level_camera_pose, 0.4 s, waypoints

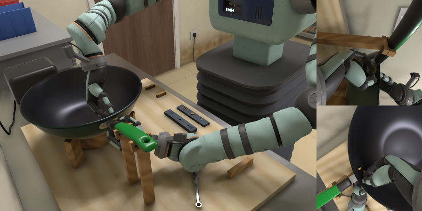R -143 380 543, 57 46 -68, -48 86 18, 2, tips 12 32 105, 17 44 105, 3 48 104. L -133 392 533, -58 -66 47, 81 -45 37, 0, tips 15 -29 90, 20 -46 91, 6 -38 53. Base. Camera 1397, -4 56 83, 100 7 0
R464595386557546432452586518002t500500500i500500500m500500500 L467598383442434547581455537000t500500500i500500500m500500500 B500500500

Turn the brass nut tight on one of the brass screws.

R464595385557546432452586518001t499506497i501499499 L467598383431437535569428509008t500505500i500492501m500501504 B501500501
